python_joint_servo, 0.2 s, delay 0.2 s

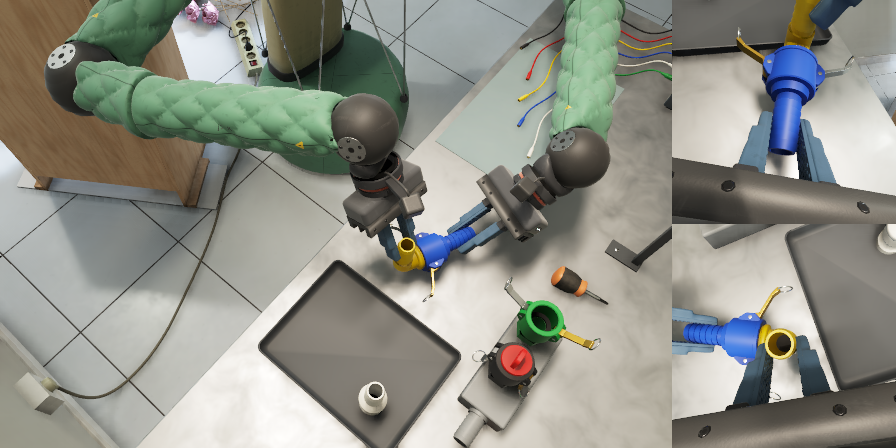R joints 51 75 -38 107 72 -82 -154, 767 -585 104, 45 -1 -89, -1 -100 1, 24. L joints 80 -11 -79 52 -65 61 -58, 812 -483 48, -26 -74 -62, -95 33 0, 24. Torso joints 495. Camera 954 -899 844, -33 32 -89, 69 73 0
right.servo_j([0.897, 1.306, -0.670, 1.862, 1.249, -1.426, -2.681])
right.gripper.move(0.024)
left.servo_j([1.396, -0.200, -1.370, 0.899, -1.128, 1.058, -1.007])
left.gripper.move(0.024)
torso.move(0.495)

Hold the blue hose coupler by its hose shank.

right.servo_j([0.900, 1.301, -0.670, 1.857, 1.255, -1.432, -2.681])
right.gripper.move(0.056)
left.servo_j([1.396, -0.202, -1.370, 0.900, -1.128, 1.056, -1.005])
left.gripper.move(0.000)
